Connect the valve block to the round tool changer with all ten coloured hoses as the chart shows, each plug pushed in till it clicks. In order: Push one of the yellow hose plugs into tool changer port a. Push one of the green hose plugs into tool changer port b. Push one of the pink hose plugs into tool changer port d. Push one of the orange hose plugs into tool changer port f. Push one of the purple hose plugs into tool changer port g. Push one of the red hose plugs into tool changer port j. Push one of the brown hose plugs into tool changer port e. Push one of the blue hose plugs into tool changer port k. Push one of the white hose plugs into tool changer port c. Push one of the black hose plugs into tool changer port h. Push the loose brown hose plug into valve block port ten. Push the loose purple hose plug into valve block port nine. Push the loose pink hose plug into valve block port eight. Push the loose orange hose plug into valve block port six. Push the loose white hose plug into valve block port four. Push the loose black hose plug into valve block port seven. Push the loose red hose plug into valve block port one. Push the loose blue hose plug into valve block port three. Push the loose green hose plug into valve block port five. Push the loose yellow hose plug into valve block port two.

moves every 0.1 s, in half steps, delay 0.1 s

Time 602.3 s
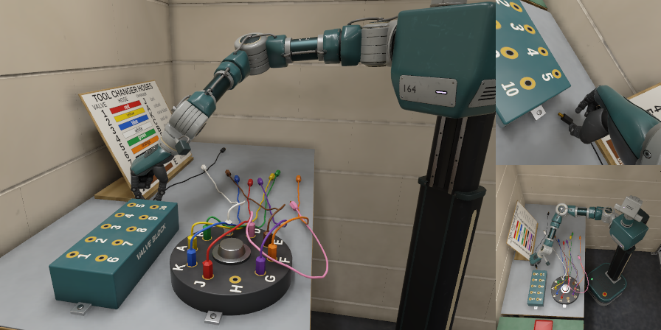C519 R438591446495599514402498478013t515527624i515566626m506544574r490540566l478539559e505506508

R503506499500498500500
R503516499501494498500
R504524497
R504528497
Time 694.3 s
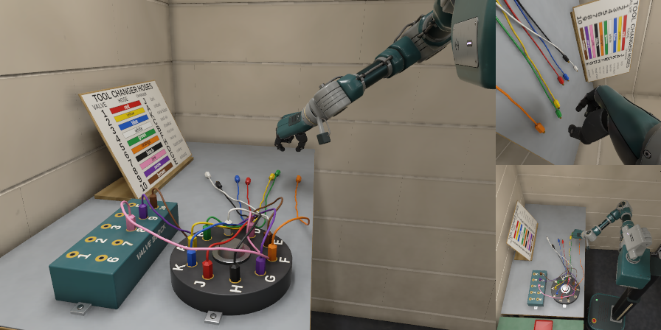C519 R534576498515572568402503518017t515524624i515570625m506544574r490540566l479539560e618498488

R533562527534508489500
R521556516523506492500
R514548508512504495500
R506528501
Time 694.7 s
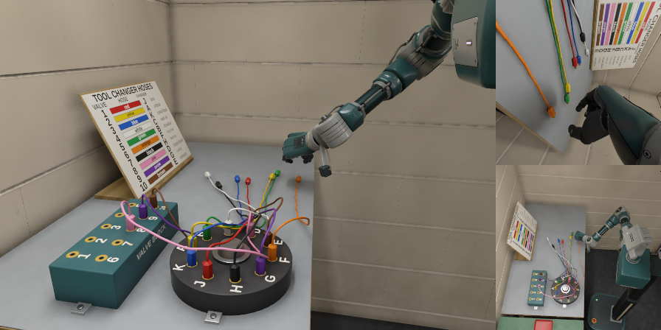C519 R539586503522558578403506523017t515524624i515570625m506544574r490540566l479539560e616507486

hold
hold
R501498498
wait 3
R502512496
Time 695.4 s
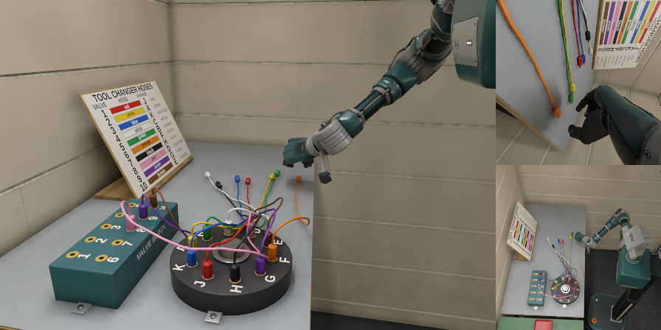C519 R540589503523557579403506524017t515524624i515570625m506544574r490540566l479539560e615510485

R502528496500498500500
R502538496
R502538496
R504538497
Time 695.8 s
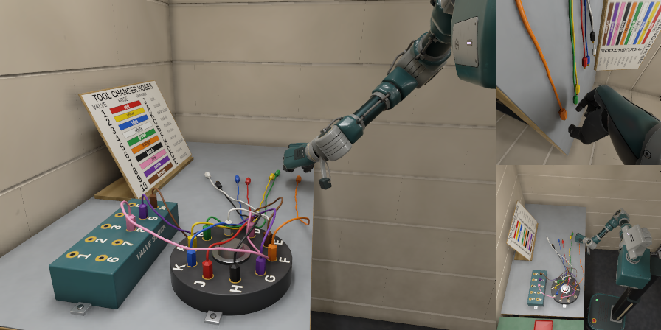C519 R540594503522557579403506523017t515524624i515570625m506544574r490540566l479539560e615513483

R504534497
R502520496
hold
Ri500500501
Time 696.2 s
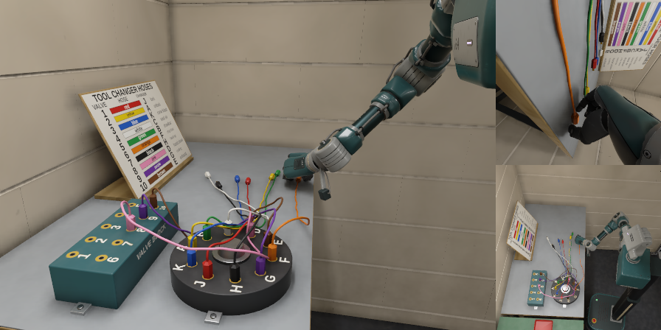C519 R540600503522557579403506523017t515524624i515569625m506544574r490540566l479539560e614517481

hold
Rt500503500i500499501
Rt500505500i500495500
Rt500505500i501494500
Rt500505500i501493500
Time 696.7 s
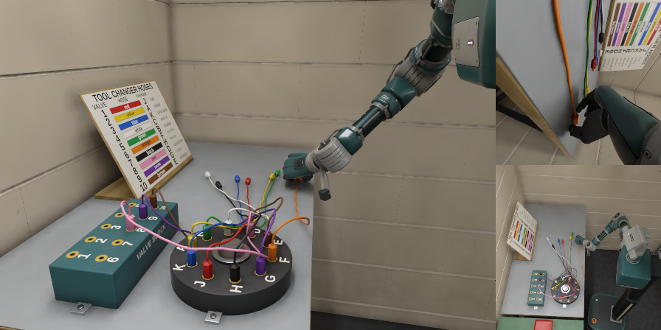C519 R540600503522557579403505523014t515527624i514568626m506544574r490540566l479539560e614517481

Rt500504500i501493500
Rt500504500i501492499
Rt500504500i501490499
Rt500505500i501490499
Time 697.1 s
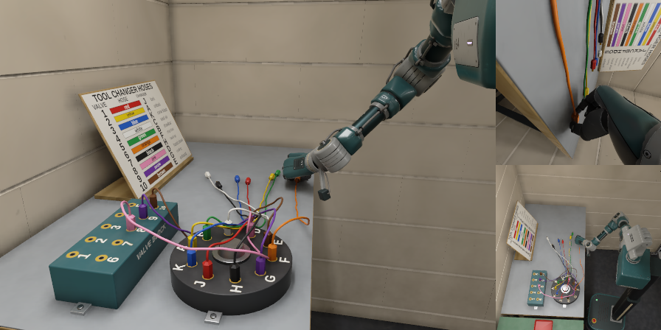C519 R539600503521557579403505522007t515532624i515565627m506544574r490540566l479539560e614517481

Rt500505500i501490499
Rt501510497i503485495m500500499r500500499l500501499
Rt502520492i504476490m500500497r500500497l501500497
Rt503528487i506468484l501500497
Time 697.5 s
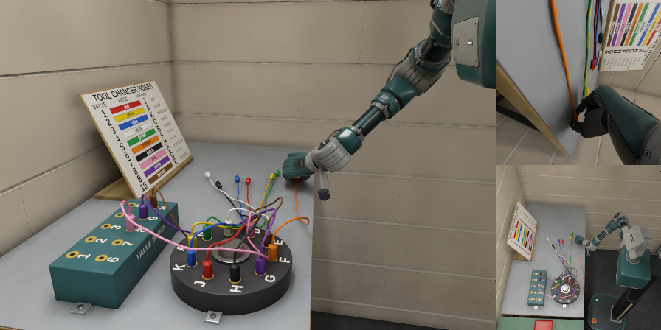C519 R539600503521557579403505522003t515534625i515562627m506544574r490540566l479539560e614517481

Ri506470486m500500497r500500497l501500497
Rt503528488i506470486m500500497r500500497l501500497
R505500496m500500497r500500497
R503478490501500498500m500500497r500500497l500500498
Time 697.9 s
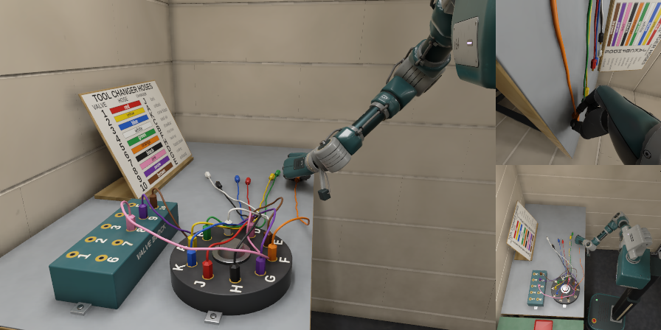C519 R540600503521557579403505523001t515536624i515560626m506544570r490540562l480539555e614517481

R500448484500500500500
R493418476494498503500t502521492i504477491m500500497r500500497l500500498
R487402466486496504500t501513495i503485495m500500497l500501498
R483398456480496503500t501515495i502483494m500500497r500501498
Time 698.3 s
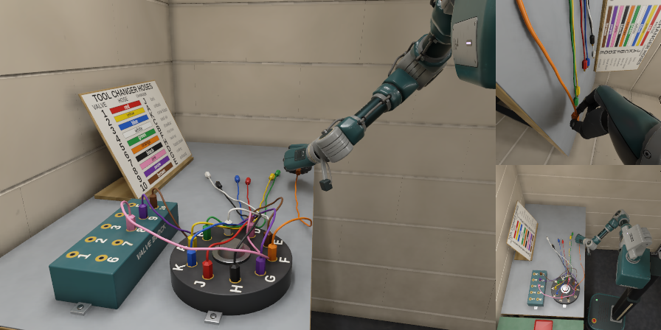C519 R539590500521559578403505522002t516535624i516560626m506544567r491540559l479539553e616511484

R479402450477496504500t501518494i501480493m500500497l500501499
R476408444477494505500t502521492i503478491r499501499l500501499
R472412439477494505500t502524490i504476490m500501498r499501499
R469418435477494504500t502527489i503473488l500501499
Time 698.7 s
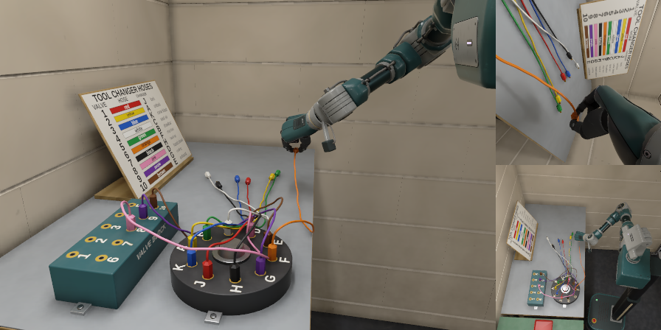C519 R534567488514573567401504516002t516534625i520559626m506544563r490541557l479541551e618496489

R467422432477496504500t503529487i502471486r500502499
R461428429477496504500e475502505
R459434425478494502500t503522491i504479491e464516503
R456438422478494502500t501519493i503481493e453530499
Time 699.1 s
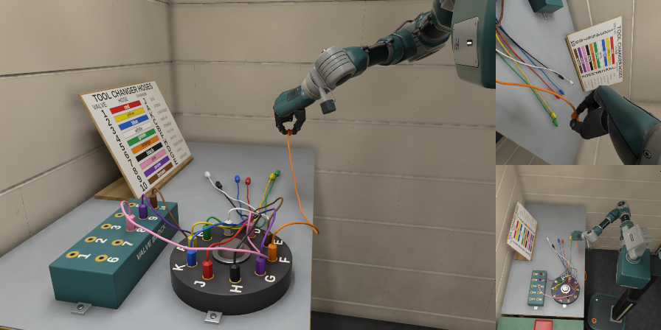C519 R525551473510583554401504511002t516535624i516559626m506545562r490543556l478542551e612498489

R455442419477496504500t500514495i501486495
R454448418477496504500i501486495
R452454417478494502500
R450458416478494502500
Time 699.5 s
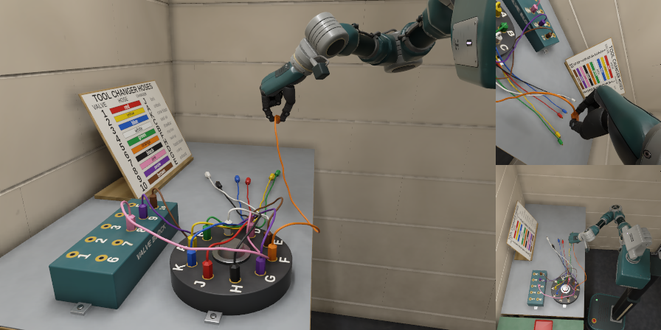C519 R515540455506592540400503507003t517535624i515560626m506545562r490543556l478542551e596508487

R449462413478494502500
R447466414478496502500
R445470413478496502500
R443476412477494501500
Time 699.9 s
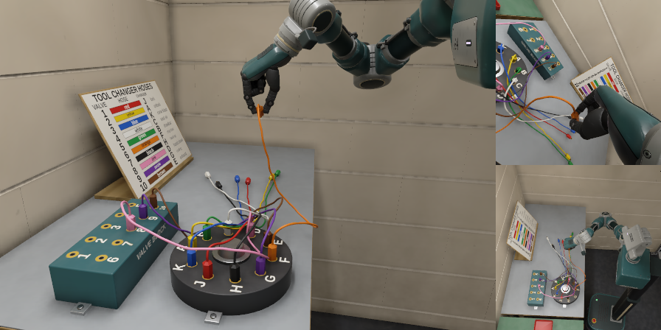C519 R503532436503597524400503502003t517535624i516560626m506545562r490543556l478542551e575517479

R443480412477494501500
R443486412478494502500e427514454
R440492413477494501500e434512453
R440498413477496501500t499515495i502483494
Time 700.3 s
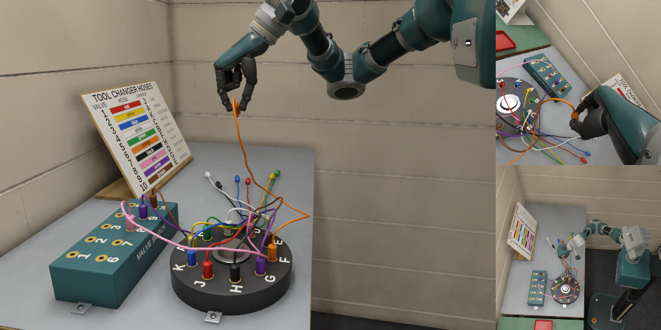C519 R492529419502600510400502498003t517535624i516560626m506545562r490543556l478542551e561520471

R438502414476496503500t499518494i503481493
R437510415474494502500t500521492i504478491
R435516419475494500500t501524491i505476490
R436526422475494500500t501526489i505473488
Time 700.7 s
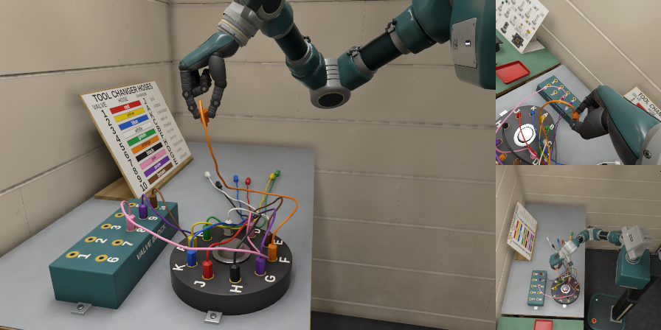C519 R476530397503599489400502492002t516535624i515559626m506545562r490543556l478542551e547524456

R434534425472494501500t502529487i506471486
R435544431470494500500
R434552437470494500500
R435562444471494498500
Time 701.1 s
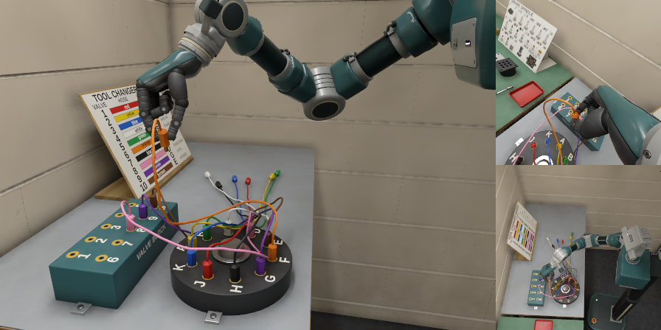C519 R463536383505596472401502488002t516535624i516559626m506545562r490543556l478542551e543528446

R436574454473494499500
R441584466473496499500
R447590476473496499500
R452594488479496500500
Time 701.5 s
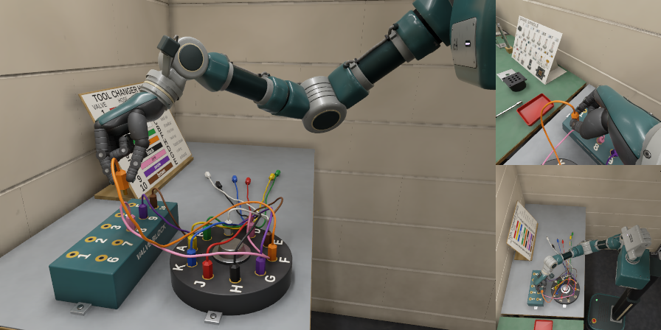C519 R449552372509588453402501482002t516535624i516559626m506545562r490543556l478542551e541533435

R458592498488500500500
R470578504495502502500
R483558507
R493530505
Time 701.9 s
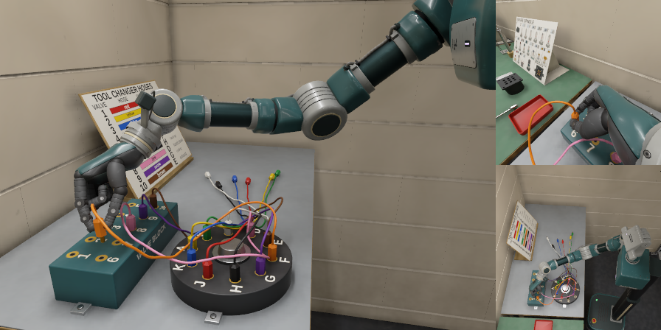C519 R440570370511582444402500480002t516535624i516559626m506545562r490543556l478542551e538534426

R500510500
Rt501525490i505474489
Rt499517494i503482493r500501499
Rt499513495i503485495
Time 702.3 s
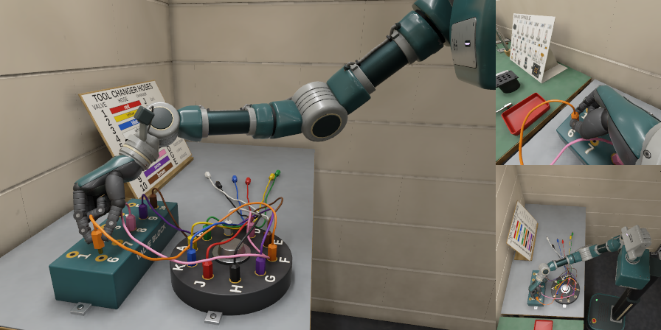C519 R439574370511582444402499480002t516535624i516559626m506545562r490543556l478542551e538534424

hold
hold
hold
hold
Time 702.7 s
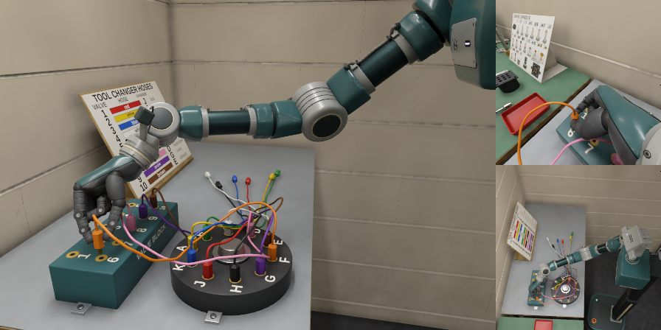C519 R439574370510582444402499481003t515534624i517559626m506545562r490543555l478542551e538534424

hold
R501498503
R499498506
Rt501515495i501486495
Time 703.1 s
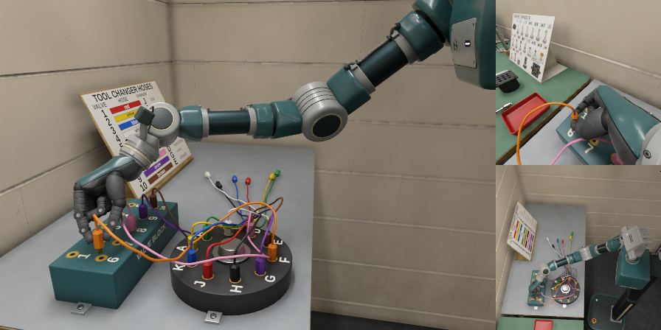C519 R439574371510582444402499481003t515534624i517559626m506545562r490543555l478542551e538534425

R503502499
R503506499
R501508498
R502510496
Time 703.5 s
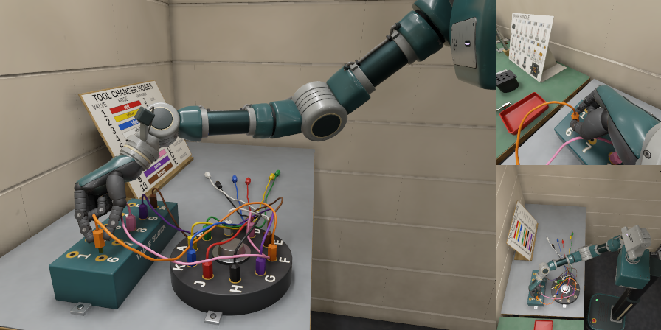C519 R439575372510582444402499481003t515534624i516560626m506545562r490543555l478542551e538534425

R504510497
R503508499t502515495
hold
hold
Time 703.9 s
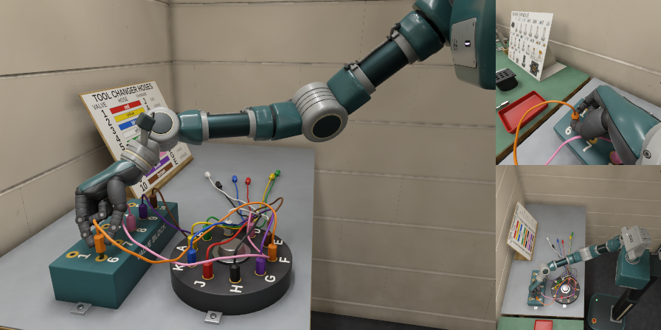C519 R439577372510582444402499481003t515534624i516559626m506545562r490543555l478542551e538534424

hold
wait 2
R504500497
hold
hold
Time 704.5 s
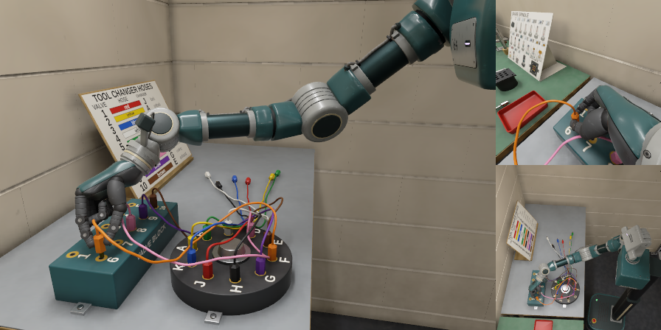C519 R439577372510582444402499481003t516534624i516559626m506545562r490543555l478542551e538534424

hold
R504506500
R504510500
R504510500t501516495i502484495
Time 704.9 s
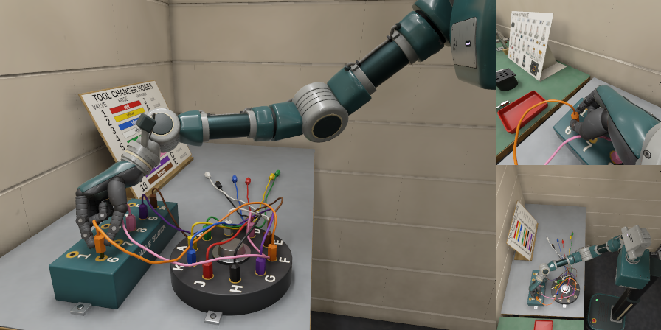C519 R439577372510582444402499481003t516534624i516559626m506545562r490543555l478542551e538534424

Rt501519493i503482493
R503510499t501521492i504479492
Rt501523491i504475490
R505510498t501526489i504473488
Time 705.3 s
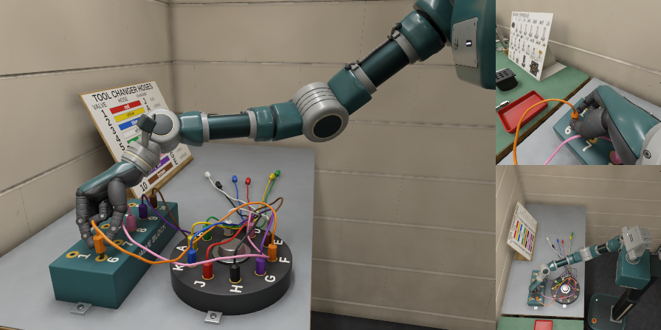C519 R439578372510582443402499481002t517535624i517560626m506545562r490543555l478542551e538534424

R505508498501500498500t501528488i503471486
Rt501524491i500474488
Rt503526489i503471486
Rt503528488i505470486
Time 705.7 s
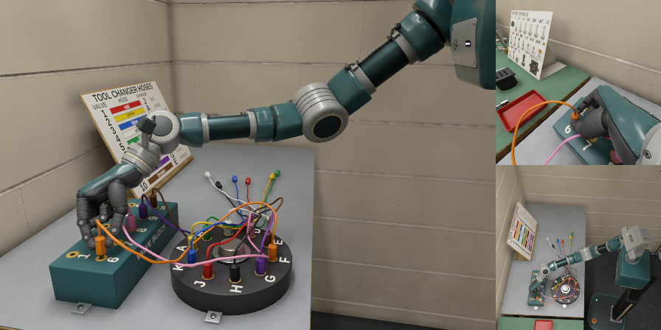C519 R439578372510582444402499481002t515535624i516559626m506545562r490543555l478542551e538534424

hold
R503502499
R504494500
R504484500
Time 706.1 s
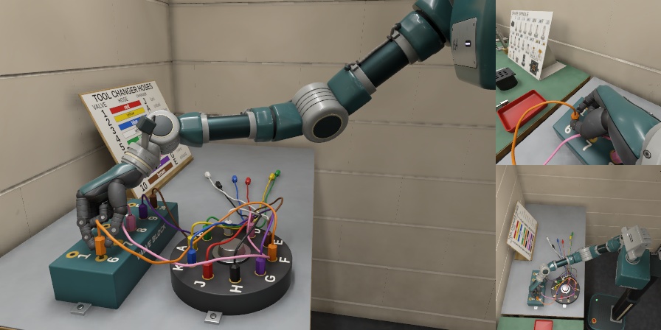C519 R439578372510582444402499481002t515535624i516559626m506545562r490543555l478542551e538534424

R504476500
R503474499t503524490i505474488
R501482498t502516494i503482493
Rt501514496i503485495
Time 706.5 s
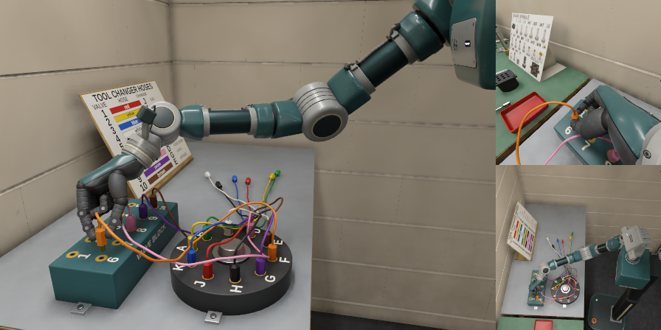C519 R439574372511582444402499481002t515534624i516559626m506545562r490543555l478542551e538534426

hold
hold
hold
hold
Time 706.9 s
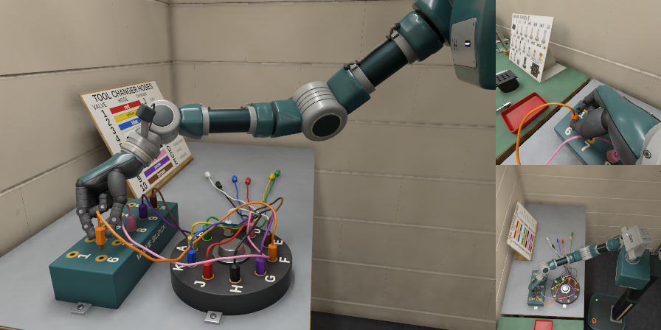C519 R439574372511582444402499481003t515534625i517559626m506545562r490543555l478542551e538534426

hold
R499504493
R499510490
R500510491
R500508496
R501508498
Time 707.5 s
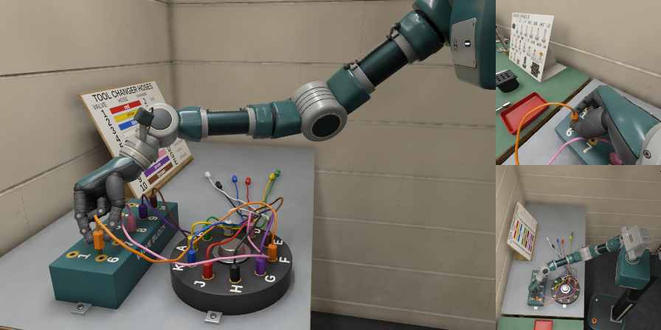C519 R439575371511582444402500480003t515534625i517559626m506545562r490543555l478542551e538534424

R503508499
R504512497
R504512497
R501508498
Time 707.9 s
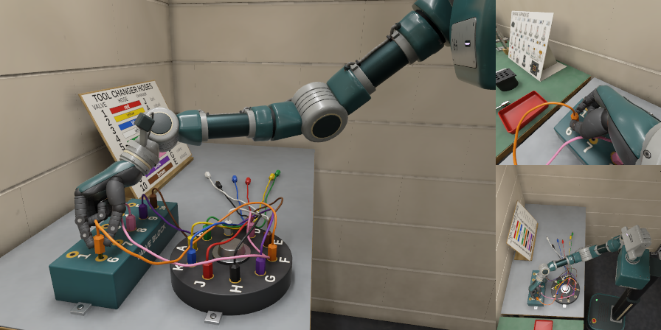C519 R439578371511582444402499481003t515534625i517559626m506545562r490543555l478542551e538534423

R501504498t502516494i502484494
Rt501519493i502481492
Rt502522492i503478491
Rt502524491i504476490
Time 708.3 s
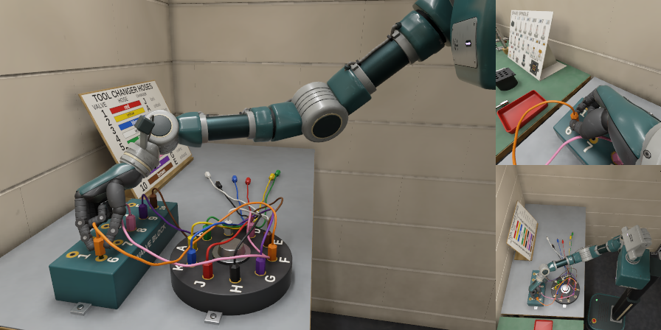C519 R438578371511582444402499481003t516534625i516558626m506545562r490543555l478542550e537534423

Rt502527489i505473488
Rt502529487i505471486
R505506498500500504500t503534484i506467482
R507512499497500514500t503535483i507466481
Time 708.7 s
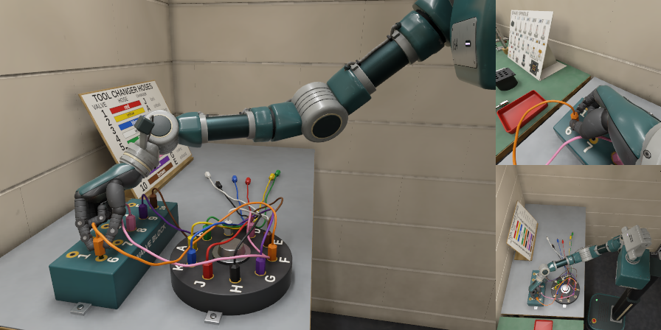C519 R438578371510582444402499481002t516535624i516558626m506545562r490543555l478542551e538534423

R509520500495500522500i507465481
R509528500496500525500
R509528500497500521500
R507534499t501534483
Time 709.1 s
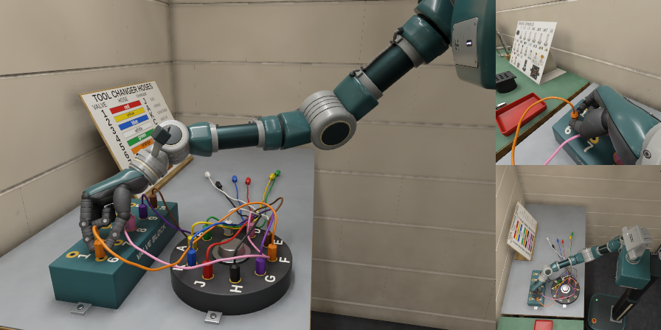C519 R439580371497580440404482481001t520536624i516558626m506545562r490543555l478542551e544540423

R507536499
R508536498
R509530496
hold
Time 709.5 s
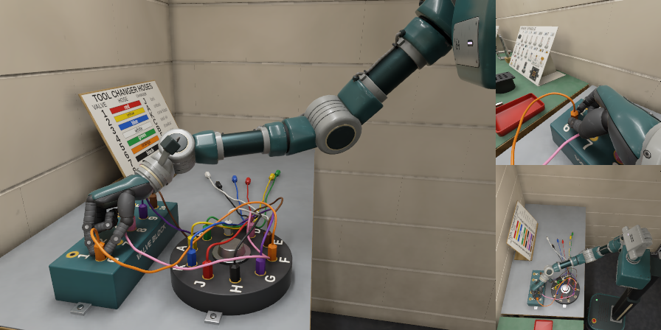C519 R439582372494580440404479481000t522537624i516559626m506545562r490543555l478542550e544540422

hold
hold
R505514496503500499500t498529487i507467483m500499501r500499501l500500501
R502502496502500501500t495515494i503482492m500498504r500498504l501498502e501500510
R502500496t493498500i500500498m500500506r500498508l501498504
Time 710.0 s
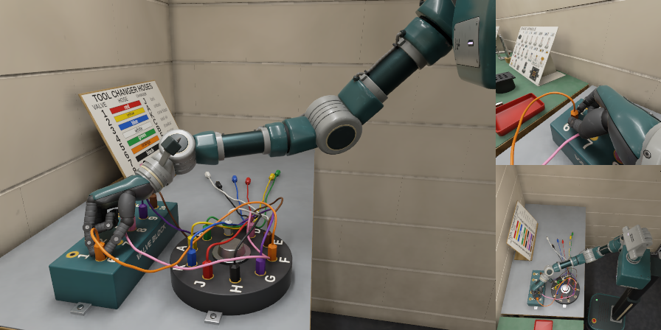C519 R439582372494580440404478481000t522537623i516559626m506545563r490543556l478542551e544540423

R503498499t493497501i500501500m500499507r500498508l500498505
R505478512500500500500t492491501i499507500m500500504r500500504l500499504
R506452526t494488500i499511500m500500502r500500502
R510434549502500501500t498490499i500510499m500500502r500500502l501500502
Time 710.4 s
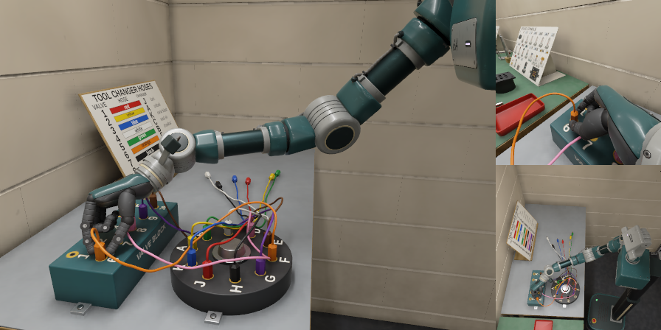C519 R439580373494580440404478481006t516532625i515562626m506543570r490541564l478539556e545541425

R516428568507500499500t500496500i500504500m500500502
R518432580520500502500t501500500m500500502l500500502
R519440586530500503500t501501500m500500502
R520450588536500501500t501501500m500500502
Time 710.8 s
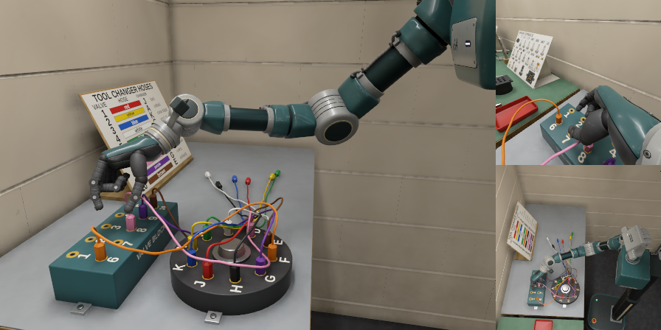C519 R441566387493584446404479480019t514523624i515571625m506544572r490541566l479539558e548538438

R521458591536500501500i500499500l500500501
R522468594533500502500t500501500
R524474597533502502500
R523480599531502501500
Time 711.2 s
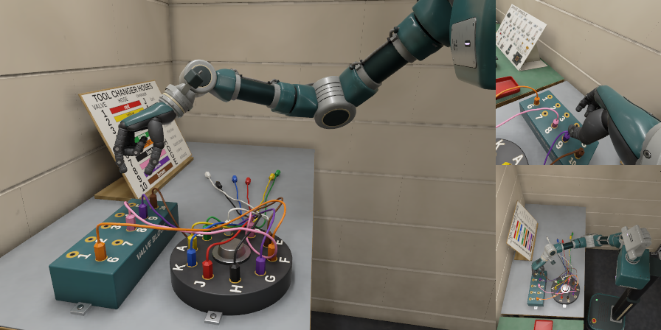C519 R446557409491595469404483476017t515524624i515570625m507543574r490541566l478539559e551532452

R523486599531500501500
R523492599531500501500
R523496599531500501500
R523500599530502503500
